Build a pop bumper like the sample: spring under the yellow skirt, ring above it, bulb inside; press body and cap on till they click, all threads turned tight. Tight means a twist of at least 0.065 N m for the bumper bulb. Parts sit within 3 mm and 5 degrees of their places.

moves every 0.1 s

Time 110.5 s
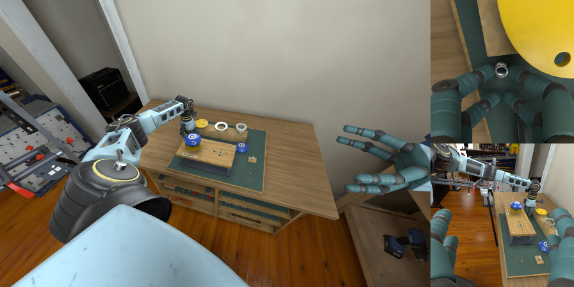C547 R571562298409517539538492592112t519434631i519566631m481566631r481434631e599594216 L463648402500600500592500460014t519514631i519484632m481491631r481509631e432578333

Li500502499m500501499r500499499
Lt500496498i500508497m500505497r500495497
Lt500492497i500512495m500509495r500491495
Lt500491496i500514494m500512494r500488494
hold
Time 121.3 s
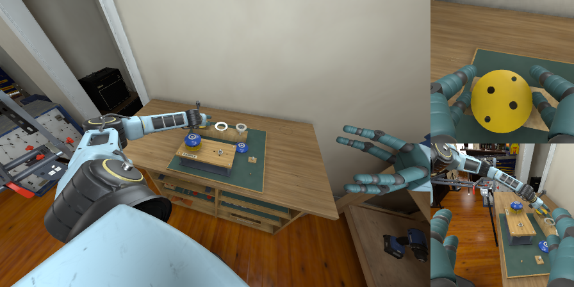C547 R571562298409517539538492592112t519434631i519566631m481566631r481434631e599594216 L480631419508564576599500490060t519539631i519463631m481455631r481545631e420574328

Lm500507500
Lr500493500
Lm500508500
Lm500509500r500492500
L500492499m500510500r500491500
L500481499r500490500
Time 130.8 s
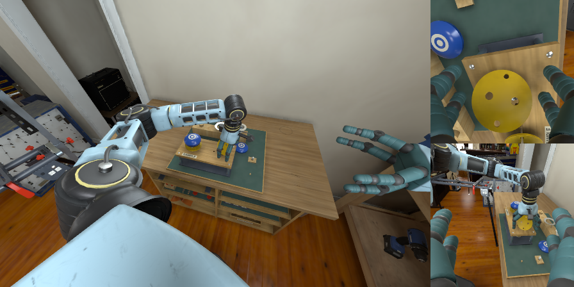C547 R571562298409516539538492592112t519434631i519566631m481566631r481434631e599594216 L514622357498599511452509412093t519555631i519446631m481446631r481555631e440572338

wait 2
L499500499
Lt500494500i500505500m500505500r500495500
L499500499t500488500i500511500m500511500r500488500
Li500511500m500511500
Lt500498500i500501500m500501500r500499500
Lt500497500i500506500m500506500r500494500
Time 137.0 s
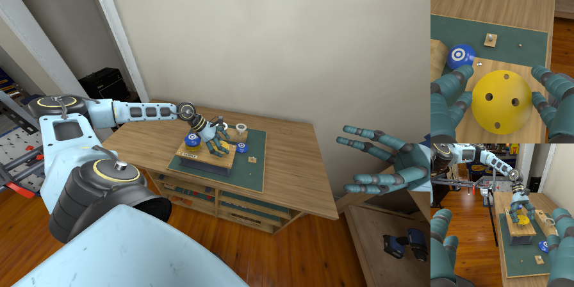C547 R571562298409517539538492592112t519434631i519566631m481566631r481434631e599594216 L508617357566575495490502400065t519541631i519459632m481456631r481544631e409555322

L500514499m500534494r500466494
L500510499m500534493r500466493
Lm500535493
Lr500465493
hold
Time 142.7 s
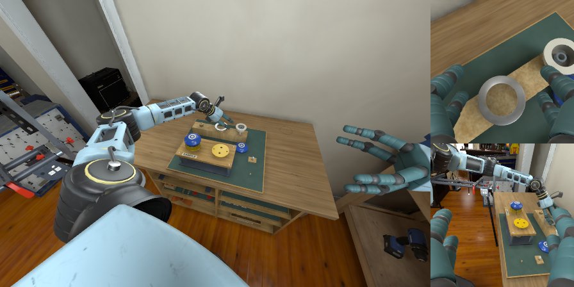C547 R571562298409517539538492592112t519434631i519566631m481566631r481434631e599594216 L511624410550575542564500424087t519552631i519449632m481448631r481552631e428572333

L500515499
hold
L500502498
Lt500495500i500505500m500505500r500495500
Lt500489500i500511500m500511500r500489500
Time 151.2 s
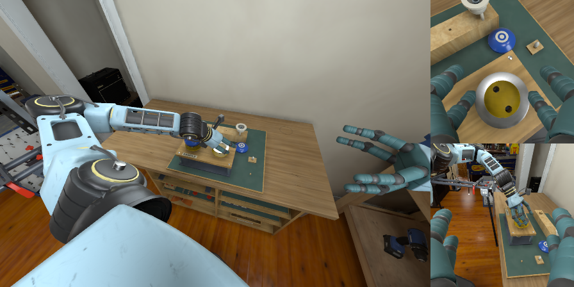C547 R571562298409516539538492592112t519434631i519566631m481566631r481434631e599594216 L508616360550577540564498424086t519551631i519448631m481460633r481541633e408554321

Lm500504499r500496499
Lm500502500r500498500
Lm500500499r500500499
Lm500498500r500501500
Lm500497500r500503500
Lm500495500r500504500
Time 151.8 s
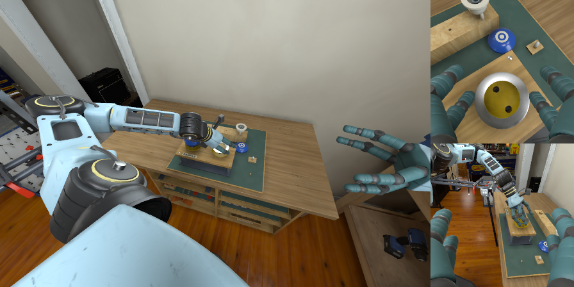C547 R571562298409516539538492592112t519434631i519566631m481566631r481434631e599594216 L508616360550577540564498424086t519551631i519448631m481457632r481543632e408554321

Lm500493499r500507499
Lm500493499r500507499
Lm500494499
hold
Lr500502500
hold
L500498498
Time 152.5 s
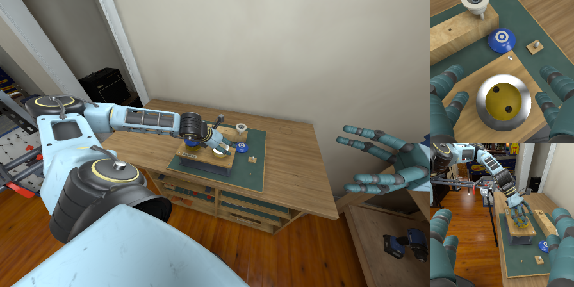C547 R571562298409516539538492592112t519434631i519566631m481566631r481434631e599594216 L508616360550577540564498424086t519551631i519448631m481449631r481551631e408554321

L500491498
L500483500t500496500i500505500m500505500r500495500
L504478505501503499500
L509478513502506498500t500496500m500505500
L519483527503509496500t500499500r500498500
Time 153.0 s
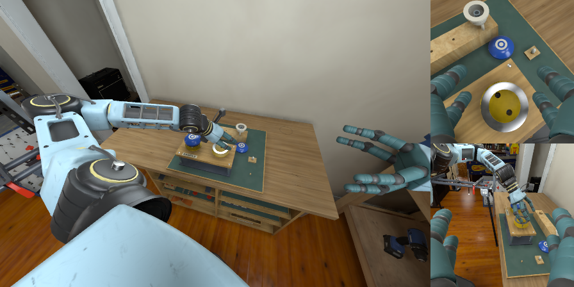C547 R571562298409516539538492592112t519434631i519566631m481566631r481434631e599594217 L510610362552576539562499421078t519547631i519453631m481453631r481547631e408553321

L528489540504512496500t500495500i500508500m500508500r500492500
L534496549504513495500t500499500i500503500m500503500r500497500
L537500554504513495500t500495500i500508500m500508500r500492500e534532525
L538504555504512494500t500501500i500498500m500498500r500502500e540531525
L538507555505512494500
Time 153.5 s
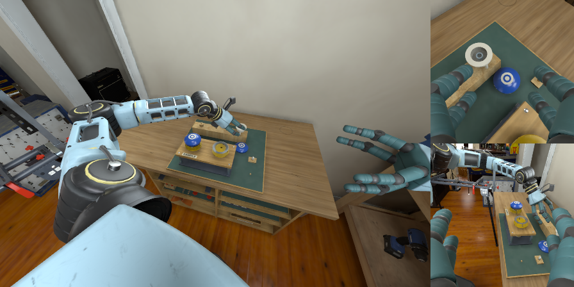C547 R571562298409517539538492592112t519434631i519566631m481566631r481434631e599594216 L524609382563571532547498412070t519544631i519458631m481458631r481542631e418564329

L537510554505512494500
L535513552505512494500
L529515542504511495500
L521515531503510495500
L512511517
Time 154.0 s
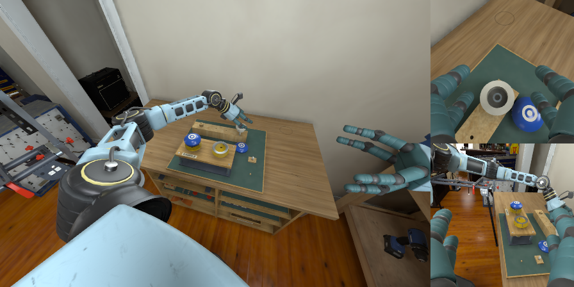C547 R571562298409517539538493592112t519434631i519566631m481566631r481434631e599594216 L536614400573565524532499405074t519545631i519455631m481455631r481545631e436574336

L505506507502503498500
hold
hold
L500500499
hold
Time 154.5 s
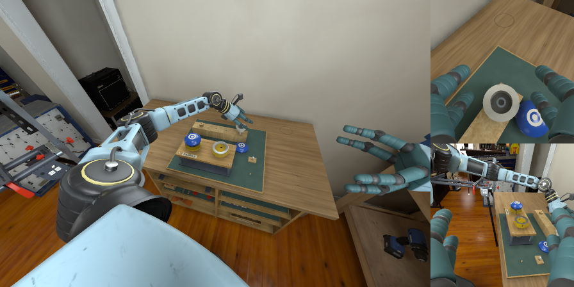C547 R571562298409516539538492592112t519434631i519566631m481566631r481434631e599594216 L537615401574563523530500405074t519545631i519455631m481455631r481545631e439576336

L500505499
L500514499
L500521499
L500523499
L500519499
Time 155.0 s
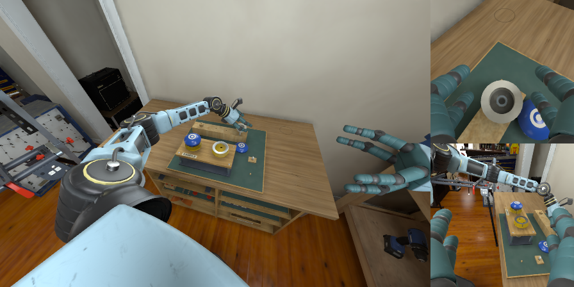C547 R571562298409517539538492592112t519434631i519566631m481566631r481434631e599594216 L537622402574563523530500405074t519545631i519455631m481455631r481545631e441578336

hold
hold
hold
Lt500489500i500512500m500512500r500488500
hold
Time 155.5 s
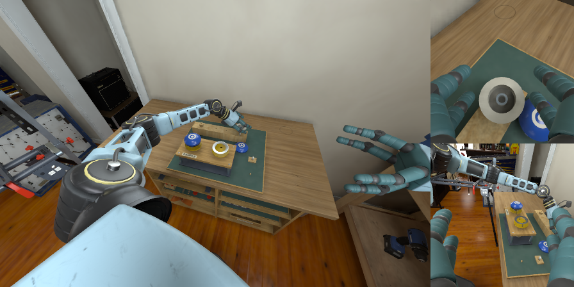C547 R571562298409516539538492592112t519434631i519566631m481566631r481434631e599594216 L537624401574563523530500405065t519541632i519459631m481460631r481541631e441579336

Lt500489500i500511500m500512500r500488500
Lt500498500i500503500m500504500r500497500
Lt500496499i500507499m500508499r500492499
Li500507499m500509499
Lt500494499i500509499m500511499r500489499
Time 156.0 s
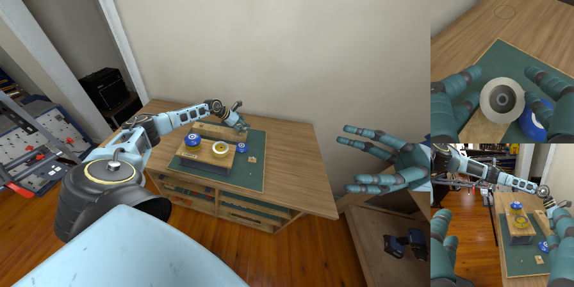C547 R571562298409516539538492592112t519434631i519566631m481566631r481434631e599594216 L537624401574563523530500405045t519532631i519471631m481466631r481535631e441579336

hold
Lr500490499
Lt500502501i500495501m500503500r500496500
Lm500504500
Lm500505500r500495500
Lm500506499r500494499
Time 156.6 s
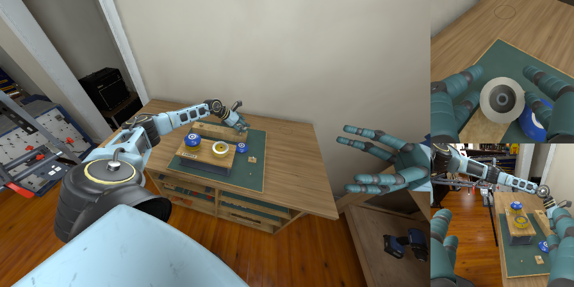C547 R571562298409516539538492592112t519434631i519566631m481566631r481434631e599594216 L537624401574563524530500405045t519531631i519470631m481465632r481535632e441579336

Li500499500m500507499r500493499
L499498499r500492499
L499489498m500508499r500492499
L498479496m500509499r500491499
L492467487
L485460476m500510499r500490499
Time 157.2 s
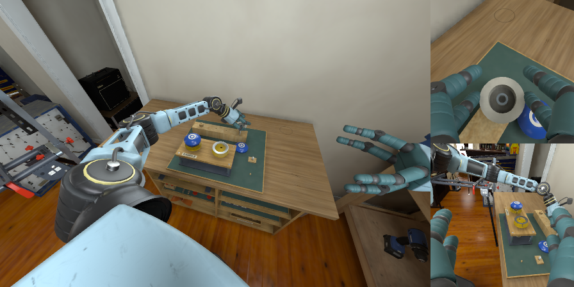C547 R571562298409516539538492592112t519434631i519566631m481566631r481434631e599594216 L536619401574563524530500405046t519531631i519469631m481465631r481534631e439577336

L476458464m500511499
L470460454m500511498r500489498
L467465448m500512498r500488498
L465469445
L464474443499501501500m500513498r500487498
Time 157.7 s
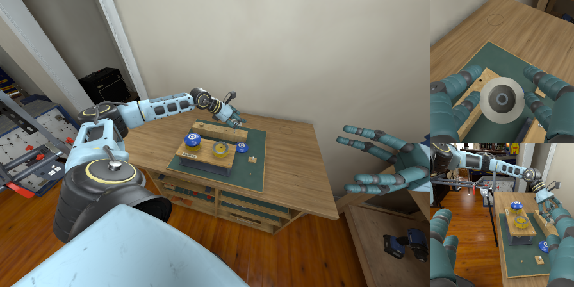C547 R571562298409516539538492592112t519434631i519566631m481566631r481434631e599594216 L525604384574563525531501405046t519531631i519469631m481466631r481534631e419565330

L464478442m500514498
L463483441r500486498
L464489443m500515498
L471499453m500515497r500485497
L479507465m500516497
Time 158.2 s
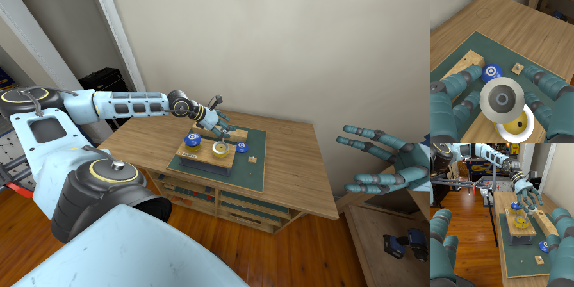C547 R571562298409516539538492592112t519434631i519566631m481566631r481434631e599594217 L510597363573564524531501405046t519531631i519469631m481466631r481534631e404546315

L489509480r500484497
L495506490m500517497
Lr500483497
Lm500518496
Lr500482497
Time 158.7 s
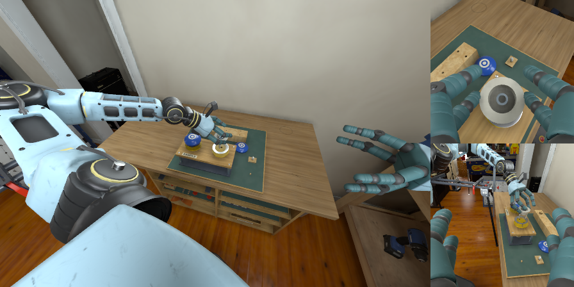C547 R571562298409516539538493592112t519434631i519566631m481566631r481434631e599594216 L508600358573564523530500405046t519531631i519469631m481466631r481534631e402542312

Lm500519496
Lr500481496
L500502499m500520496
L500507498r500480496
L499512498m500521495
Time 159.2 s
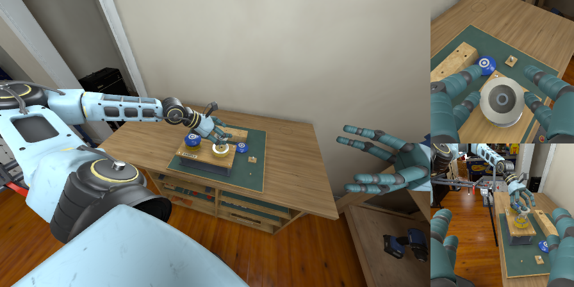C547 R572562298409516539538492592112t519434631i519566631m481566631r481434631e599594217 L508601358573564523530500405046t519531631i519469631m481466631r481534631e402542312

L499516498r500479496
L499518498r500479495
L500519498m500522495r500478495
L500518498
L500515499r500477495
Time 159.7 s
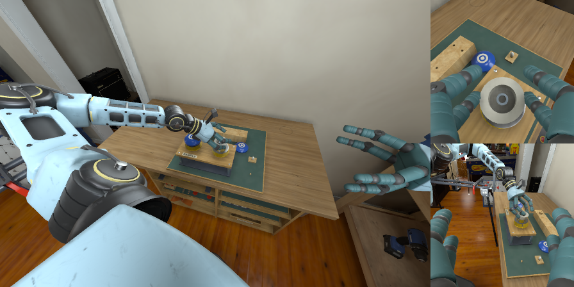C547 R572562298409517539538492592112t519434631i519566631m481566631r481434631e599594216 L508608358573564523530500405046t519531631i519469631m481466631r481534631e403544314

L500511499m500523494
L500509499m500524494
L499509499r500476494
L499509499
L499507498m500525494r500475494
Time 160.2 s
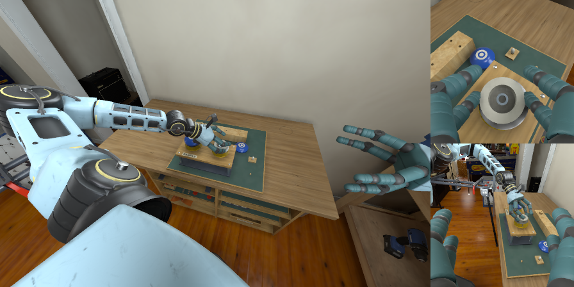C547 R571562298409517539538492592112t519434631i519566631m481566631r481434631e599594217 L508612358573564523530500405046t519531631i519469631m481467631r481534631e404546315

hold
L500502498m500526494r500474494
Lm500526493r500474493
Lr500473493
Lm500527493
Lt500506500i500493500m500521495r500479495
Lt500511500i500489500m500516497r500484497
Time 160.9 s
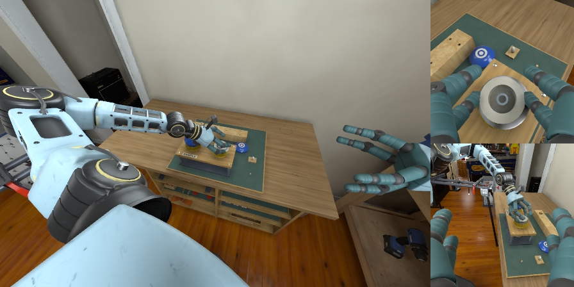C547 R572562299409516539538492592112t519434631i519566631m481566631r481434631e599594217 L507613358573564524530500405048t519532631i519468631m481467631r481534631e404546316

Lm500514497r500486497
Lm500513497r500487497
Lm500511498r500489498
Lm500510498r500490498
L500500499m500508499r500492499
Lm500507499r500493499
Lm500506499r500495499
Lm500504500r500496500
Lm500503500r500497500
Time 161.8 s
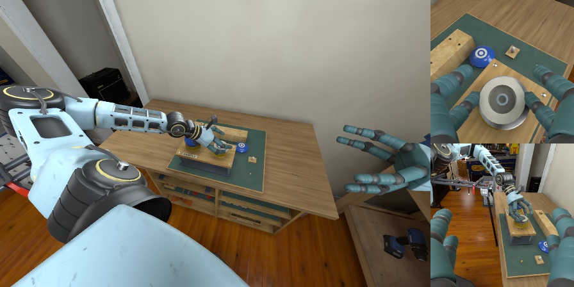C547 R572562299409516539538492592112t519434631i519566631m481566631r481434631e599594217 L507613358573564523530500405067t519542631i519458631m481465631r481535631e404546316

Lm500501500r500499500
L500498499m500501500r500499500
L500493498m500499500r500501500
L500487498t500495500i500505500m500503500r500497500
L500487498t500489500i500511500m500501500r500499500
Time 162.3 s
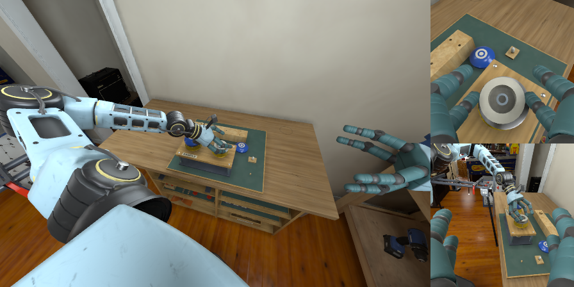C547 R571562298409516539538492592112t519434631i519566631m481566631r481434631e599594216 L507612358573564523530500405066t519541631i519459631m481464631r481536631e404545315

Lt500489500i500512500
Lt500488500i500512500m500500501r500501500
Lt500498500i500501500m500502500r500498500
Lt500499499i500503499m500508499r500492499
Lt500497498i500507498m500514498r500486498
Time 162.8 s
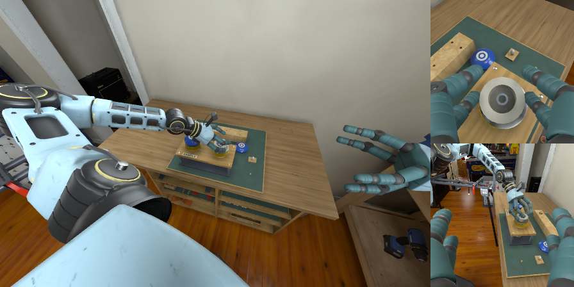C547 R572562298409516539538492592112t519434631i519566631m481566631r481434631e599594216 L507610358573564523530500405044t519530631i519470631m481465631r481535631e403545315

Lt500493498i500512497m500517497r500483497
hold
hold
Lt500499500
Li500501500
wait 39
L500500499
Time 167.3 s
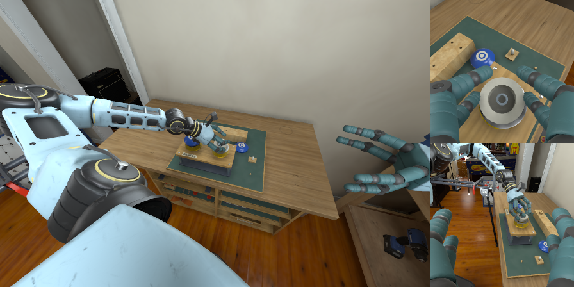C547 R571562298409516539538492592112t519434631i519566631m481566631r481434631e599594216 L507610358573564523530500405026t519523630i519481629m481466631r481534631e403545315

L500501499
hold
hold
hold
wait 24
L500502499
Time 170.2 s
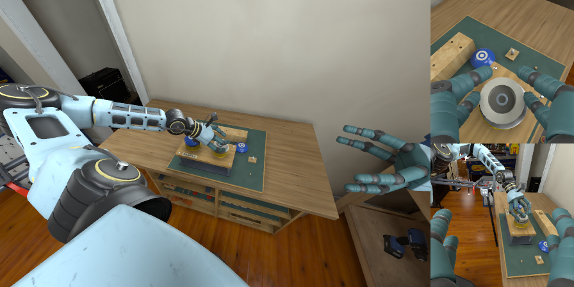C547 R571562298409516539538492592112t519434631i519566631m481566631r481434631e599594216 L507611358573564523530500405026t519523630i519481629m481466631r481534631e404545315

L500505499
L500507499
L500507499
L500505498
L500504498
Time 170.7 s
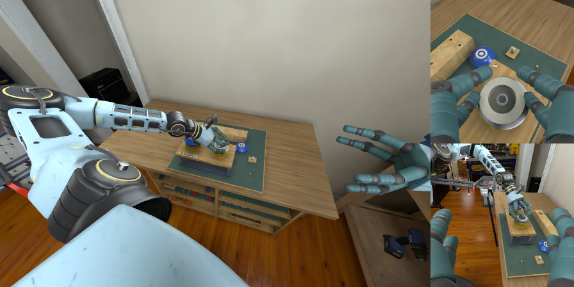C547 R572562298409516539538492592112t519434631i519566631m481566631r481434631e599594217 L507613358573564524530500405026t519523630i519481629m481466631r481534631e404546316

hold
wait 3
Lt500501500i500498500m500514498r500486498
Lt500508501i500491502m500506499r500494499
Lt500515501i500481502m500496500r500504500
Lt500517501i500479502m500492500r500508500
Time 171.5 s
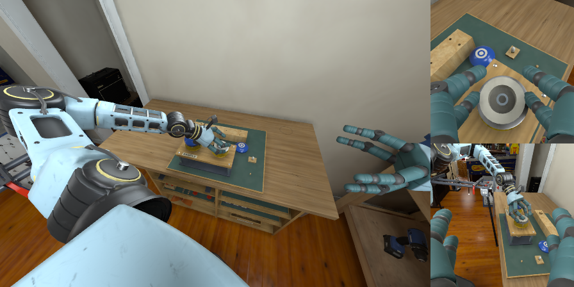C547 R572562298409516539538492592112t519434631i519566631m481566631r481434631e599594217 L508613358573564523530500405046t519533631i519471631m481464631r481536631e404546316

Lm500492500r500508500
Li500491500m500492500
Lm500497500r500503500
Li500498500r500501500
Lm500501500
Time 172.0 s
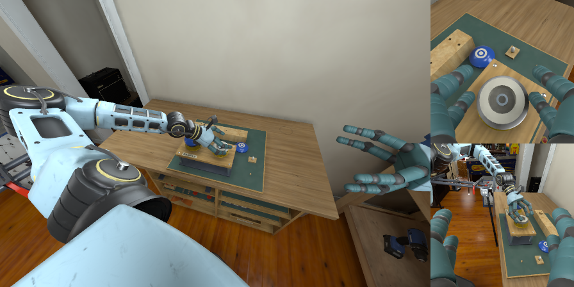C547 R571562298409516539538492592112t519434631i519566631m481566631r481434631e599594217 L508614358573564523530500405067t519542631i519459631m481457631r481542631e404546316

hold
hold
L500493498
L499487498t500494500i500506500m500506500r500494500
L499487498t500487500i500512500m500512500r500488500
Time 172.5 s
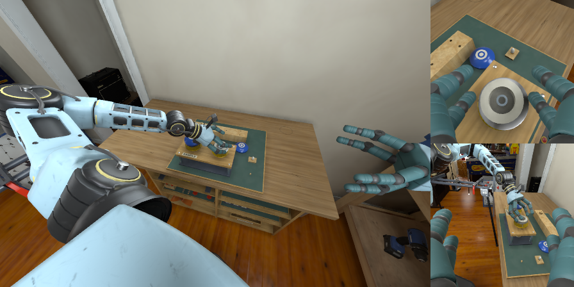C547 R571562298409516539538492592112t519434631i519566631m481566631r481434631e599594216 L508611358573564523530500405062t519539631i519460631m481460631r481540631e404545315

Li500512500m500512500r500488500
Lt500488500i500512500m500512500r500488500
Lt500495500i500505500m500510500r500490500
Lt500495500i500505500m500505500r500495500
Lt500499500i500502500m500502500r500498500
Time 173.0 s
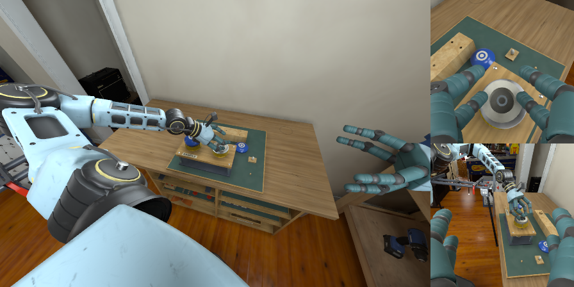C547 R572562298409516539538492592112t519434631i519566631m481566631r481434631e599594216 L507610358573564523530500405037t519525631i519473631m481474631r481526631e403544315

Lt500496500i500507499m500505499r500495499
Lt500498500i500503500m500503500r500498500
Lt500497500i500505499m500506499r500494499
Lt500500501i500500501m500500501r500500501
L500500499t500501500m500499500
L500501499t500501500i500499500r500502500
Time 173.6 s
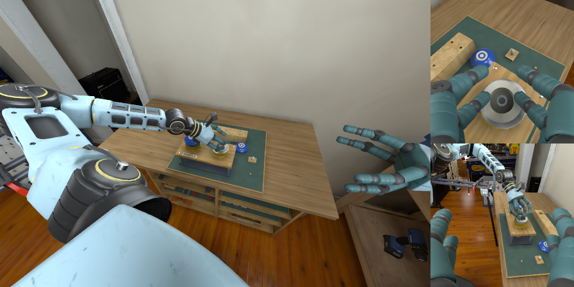C547 R572562298409516539538492592112t519434631i519566631m481566631r481434631e599594217 L507610358573564523530500405031t519523631i519477631m481477631r481523631e403545315

hold
hold
hold
L500500498
L500503498
L500505498
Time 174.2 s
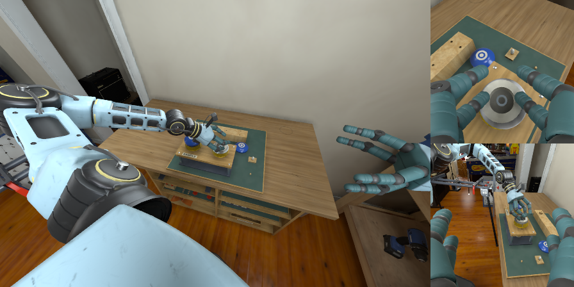C547 R571562298409516539538492592112t519434631i519566631m481566631r481434631e599594217 L508611358573564523530500405031t519524631i519477631m481476631r481524631e404545315

L500507499
L499510499
L499511500r500500501
L499512500
L499513500m500502501
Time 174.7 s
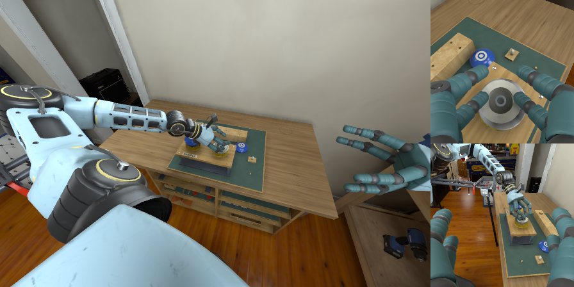C547 R572562299409516539538492592112t519434631i519566631m481566631r481434631e599594218 L508612359574563524530501405031t519524631i519477631m481475631r481522630e404546317

hold
Lr500502502
L499513501
Lm500504501r500503502
hold
Lm500505500r500504502
Lm500505500
L500498502499500501500m500505500r500504502
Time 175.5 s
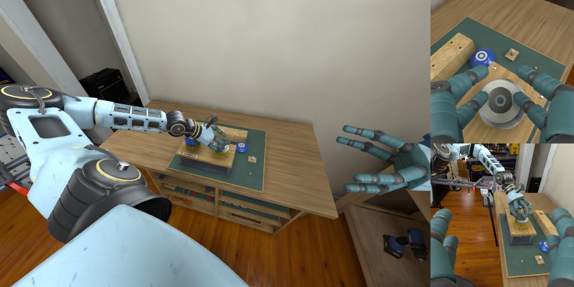C546 R572562299409516539538492592112t519434631i519566631m481566631r481434631e599594218 L508611359574563524530501405031t519524631i519477631m481475631r481522631e404546317

L499492501m500506500r500505502
L502486500498499503500t500496499i500506499m500508498r500495499
L507481499497495507500t500483494i500524491m500523490r500475490
L513481497495491512500t500473488i500539479m500536479r500459477
L521486498494487516500t500502502i500496502m500495502r500503501
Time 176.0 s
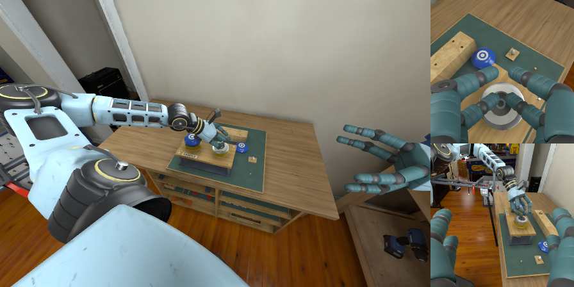C547 R571562298409517539538492592112t519434631i519566631m481566631r481434631e599594216 L509607358568569524534500406000t519509626i519495625m481494625r481506625e404546316

L528493500493485517500t500512505m500485506
L532499502492484518500i500482507m500484506r500516506
L535504502491484517500
L536508501490484517500m500496501r500504501
L537511499489485517500m500499500
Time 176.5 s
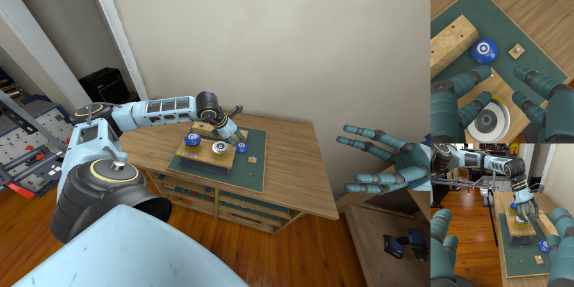C547 R571562298409517539538493592112t519434631i519566631m481566631r481434631e599594216 L521607359544586526553499415025t519521631i519479631m481479631r481521631e422567331

L538515498488485517500
L538520498488485517500
L538524498487485517500
L536530498487485516500
L533535499486486515500
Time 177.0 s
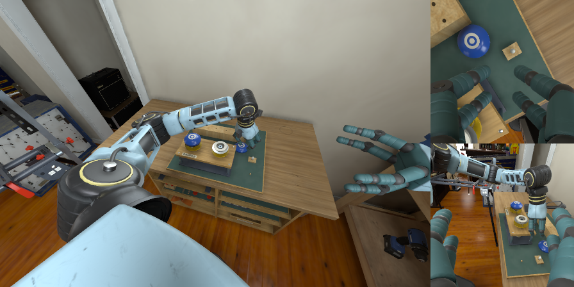C547 R571562298409517539538492592112t519434631i519566631m481566631r481434631e599594216 L535616359518597516570499428026t519521631i519479631m481479631r481521631e451579338

L528541499486486513500
L522547499487487512500
L515545499489489509500
L508536500492492506500
L503524500
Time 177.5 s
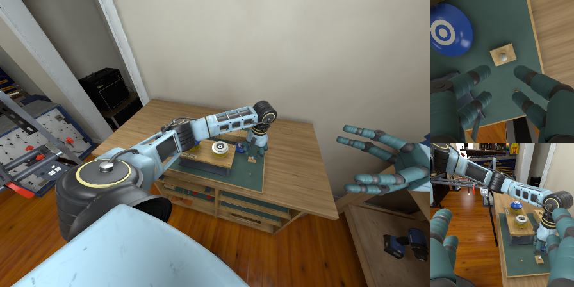C547 R571562298409516539538492592112t519434631i519566631m481566631r481434631e598594216 L544632359501600500581500442026t519521631i519479631m481479631r481521631e470582335

L500513500498498501500
hold
hold
hold
hold
hold
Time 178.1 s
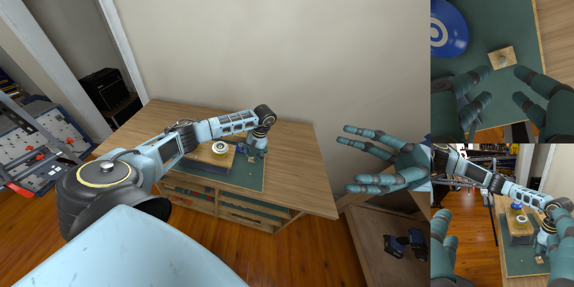C547 R571562298409516539538492592112t519434631i519566631m481566631r481434631e599594216 L544636359500600498582499443026t519521631i519479631m481479631r481521631e472583334

hold
hold
L498499500
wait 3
L500509497501500500500
L501518496
